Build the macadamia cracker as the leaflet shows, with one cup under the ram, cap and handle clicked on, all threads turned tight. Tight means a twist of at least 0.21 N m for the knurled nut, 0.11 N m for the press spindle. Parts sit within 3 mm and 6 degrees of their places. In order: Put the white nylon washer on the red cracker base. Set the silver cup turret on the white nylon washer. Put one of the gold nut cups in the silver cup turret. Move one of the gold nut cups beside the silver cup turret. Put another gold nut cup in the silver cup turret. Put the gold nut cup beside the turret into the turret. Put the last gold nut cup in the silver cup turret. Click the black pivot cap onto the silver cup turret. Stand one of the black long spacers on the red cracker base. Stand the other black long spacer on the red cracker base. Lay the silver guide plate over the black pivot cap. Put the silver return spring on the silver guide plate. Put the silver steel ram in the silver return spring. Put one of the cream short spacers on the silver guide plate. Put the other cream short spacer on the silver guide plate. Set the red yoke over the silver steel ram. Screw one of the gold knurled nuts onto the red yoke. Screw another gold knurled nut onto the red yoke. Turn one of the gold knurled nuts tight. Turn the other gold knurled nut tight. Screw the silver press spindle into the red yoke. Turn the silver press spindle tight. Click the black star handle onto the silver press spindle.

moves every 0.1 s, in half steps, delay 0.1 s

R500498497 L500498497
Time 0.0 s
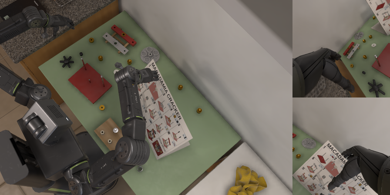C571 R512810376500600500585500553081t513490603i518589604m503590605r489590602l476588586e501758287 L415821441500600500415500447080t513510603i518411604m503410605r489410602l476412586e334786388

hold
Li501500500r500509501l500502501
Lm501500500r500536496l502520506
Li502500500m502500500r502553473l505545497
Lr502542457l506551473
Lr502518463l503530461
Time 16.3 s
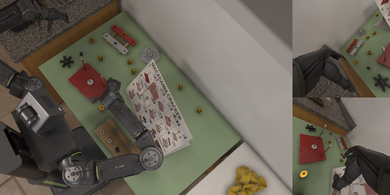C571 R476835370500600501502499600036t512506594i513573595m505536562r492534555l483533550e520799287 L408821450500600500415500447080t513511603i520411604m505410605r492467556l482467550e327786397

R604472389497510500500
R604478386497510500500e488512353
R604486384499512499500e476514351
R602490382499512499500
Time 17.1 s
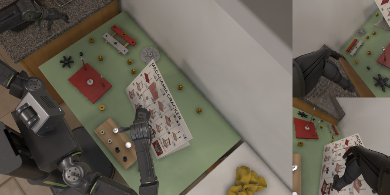C571 R509830334500600501513499599036t512506594i513573595m505536562r492534555l483533550e515805240 L408821450500600500415500447080t513511603i520411604m505410605r492467556l482467550e327786397

R598512378497514500500
R598514378497514500500
R597512380499514499500
R597514380499514499500
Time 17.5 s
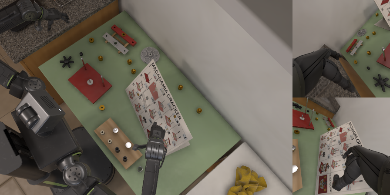C571 R525832315500600501521500598036t512506594i513573595m505536562r492534555l483533550e505809224 L408821450500600500415500447080t513511603i520411604m505410605r492467556l482467550e327786397

R597518382499514499500
R601528389499514499500
R605544403499516499500
R608562423499516499500
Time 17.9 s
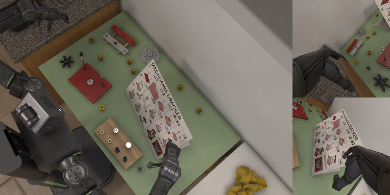C571 R542836297500600501528500596036t512506594i513573595m505536562r492534555l483533550e497811215 L408820450500600500415500447080t513511603i520411604m505410605r492467556l482467550e327786397

R608582447499516499500
R606598470499516499500
R600608488499516499500
R592610500500516497500
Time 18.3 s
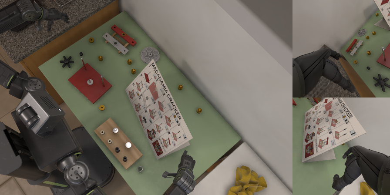C571 R559849288499600500536500593036t512506594i513573595m505536562r492534555l483533550e498813216 L408820450500600500415500447080t513511603i520411604m505410605r492467556l482467550e327786397

R579600505500516497500e539520541
R565584506500514497500e533516538
R545562504498512496500e525508529
R527544503500510497500e514508518
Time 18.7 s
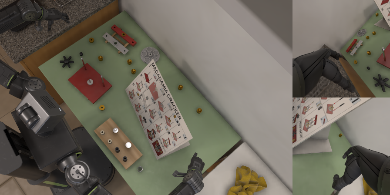C571 R572864289499600501544500590036t512506594i513573595m505536562r492534555l483533550e504816223 L408820450500600500415500447080t513511603i520411604m505410605r492467556l482467550e327786397

R511526502
hold
hold
hold
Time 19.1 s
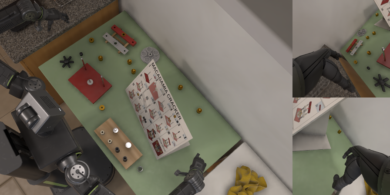C571 R575869290500600501547499588036t512506594i513573595m505536562r492534555l483533550e506817225 L408820450500600500415500447080t513511603i520411604m505410605r492467556l482467550e327786397

hold
hold
hold
R497498500
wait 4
L501502501499500499500
L508508510497502494500e504516517
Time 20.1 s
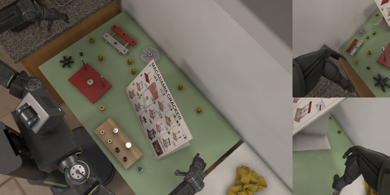C571 R575869290500600501547499588036t512506594i513573595m505536562r492534555l483533550e506817225 L408820450500600500415500447080t513511603i520411604m505410605r492467556l482467550e327786397

L521518522494502492500e509530535
L537530534491504486500e518546554
R499500501 L556542546486506482500e530562574
L579556553482508478500e546572589
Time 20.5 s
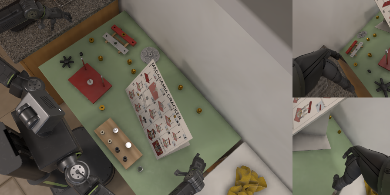C571 R575869290500600501547499588036t512506594i513573595m505536562r492534555l483533550e506817225 L412824454505600496414502448080t513511603i520411604m505410605r492467556l482467550e328790402

L603570556481512480500e567582602
L628584552481514480500e590588609
L656592543482518484500e617586610
L682596526484522488500e642578606
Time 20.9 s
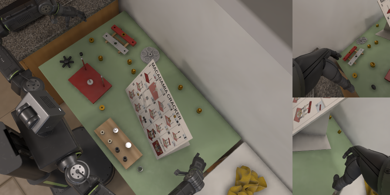C571 R575869290500600501547499588036t512506594i513573595m505536562r492534555l483533550e506817225 L429835462516597484412506454080t513511603i520411604m505410605r492467556l482467550e337803418

Re501502499 L701596505488524495500e666568595
L715592485496526499500e683556581
L719580465503528503500e692536559
L717566449512530508500e698518538
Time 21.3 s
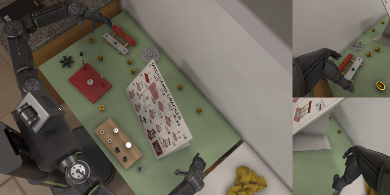C571 R575869290500600500547500588036t512506594i513573595m505536562r492534555l483533550e506817225 L461851464515595474406506466080t513511603i520411604m505410605r492467556l482467550e362815434

L705550439519530509500e699496520
L688536431526528510500e687484500
L667520433530526509500e671474485
L643508436531524507500e650474472
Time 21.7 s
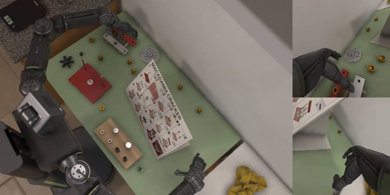C571 R575869290500600500547500588036t512506594i513573595m505536562r492534555l483533550e506818225 L494860455506598480402502483080t513511603i520411604m505410605r492467556l482467550e394816439

L618498445530520506500e627474467
L591494453526516505500e598476467
L565492465521512503500e574480473
L539492478e544488481
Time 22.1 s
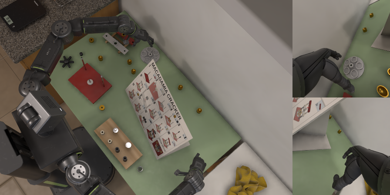C571 R575869290500600501547499588036t512506594i513573595m505536562r492534555l483533550e505818225 L513860446500600495400500494080t513511603i520411604m505410605r492467556l482467550e416812434

L518494489e524492489
hold
L500498500501500499500
hold
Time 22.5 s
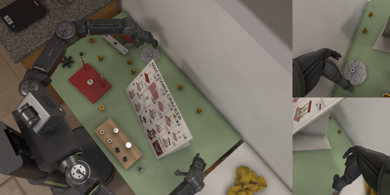C571 R575869290500600501547499588036t512506594i513573595m505536562r492534555l483533550e505817225 L517859445500600500400500496080t513511603i520411604m505410605r492467556l482467550e421810432

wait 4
L494498500
hold
hold
L496498499
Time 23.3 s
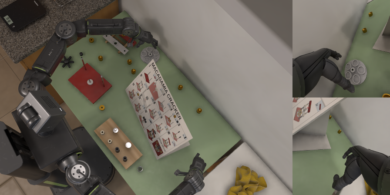C571 R575869290500600501547499588036t512506594i513573595m505536562r492534555l483533550e505817225 L517859445500600500400500496080t513511603i520411604m505410605r492467556l482467550e421810432

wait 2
L500502500i500501500
L516516504t500494501i500509501m500506500
L533536506t500489501i500514501m500512500
L539556508t500488501i500513500m500512500
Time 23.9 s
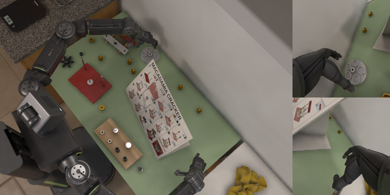C571 R575869290500600501547499588036t512506594i513573595m505536562r492534555l483533550e505817225 L518860445500600500400500496080t513509604i520415605m505412605r492467556l482467550e421810432

L533568506501500499500t500488500i500505500m500512500
L519568503t500495500i500505500m500505500
L507560501t500495500m500505500
L499544501t500491500i500506500m500504500r500500499
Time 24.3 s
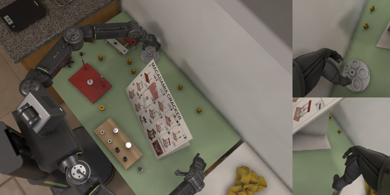C571 R575869290500600501547499588036t512506594i513573595m505536562r492534555l483533550e505817225 L524870446500600500400500497055t513495605i520427605m505427605r492467556l482467550e429816428

L497530500t500498500i500501500m500502500
L497516500t500493500i500503500m500504500
Lt500502500i500498500m500499500
Lm500499500
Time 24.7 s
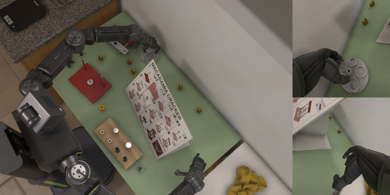C571 R575869290500600501547499588036t512506594i513573595m505536562r492534555l483533550e505817225 L524876446500600500400500496046t513490605i520431605m505430605r492467555l482468550e430820427

Lt500504500i500498500
hold
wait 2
Rt500499503i500502503m500500504
Rt501495508i502508508m499503519
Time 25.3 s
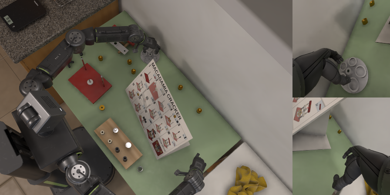C571 R575869290500600501547499588036t512506594i513573595m505536562r492534555l483533550e505817225 L524876446500600500400500496050t513492605i520429605m505429605r492467555l482468550e430820427

Rt501489509i505513508m499521535
Rt503486506i505510506m500541536
Rt500489502i505507502m501548522
Rm501531506
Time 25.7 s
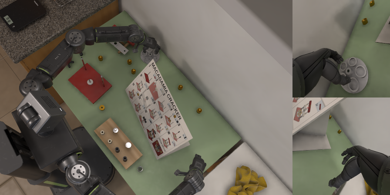C571 R575869290500600501547499588072t514492604i517588604m504565603r492534555l483533550e505817225 L524876446500600500400500496050t513492605i520429605m505429605r492467555l482468550e430820427

Rm501516500
hold
Rt499500500
hold
L497500500t500497500i500503500m500503500
L497508500t500495500i500505500m500505500
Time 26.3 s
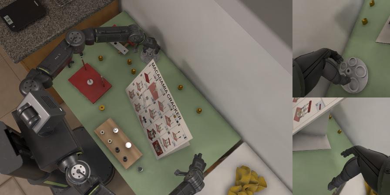C571 R575869290500600501547499588081t513489603i519587605m505590605r492534555l483533550e505817225 L524876446500600500400500496050t513492605i520429605m505429605r492467555l482468550e430820427

L497516500i500505500m500505500
L497524500t500496500i500505500m500505500
L497528500t500496500i500505500m500505500
L497526500t500496500i500505500m500505500
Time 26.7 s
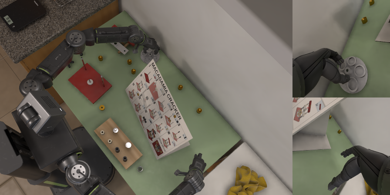C571 R575869290500600501547499588081t513489603i519587605m505590605r492534555l483533550e505817225 L524879446500600500400500496039t513487605i520435605m505435605r492467555l482468550e430821427

L496524499t500496500i500505500m500505500
L496516499t500496500i500505500m500505500
Lt500495500i500505500m500505500
L497504500t500495500i500505500m500505500
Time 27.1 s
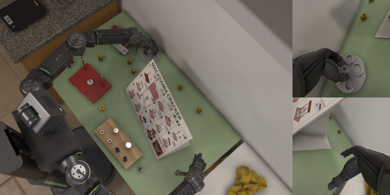C571 R575869290500600501547499588081t513489603i519587605m505590605r492534555l483533550e505817225 L524883446500600500400500496028t513482605i520442605m505441605r492467555l482468550e430823426

Lt500495500i500505500m500505500
Lt500495500i500505500m500505500
Lt500495500i500506500m500505500
Lt500498499i500502499m500501499
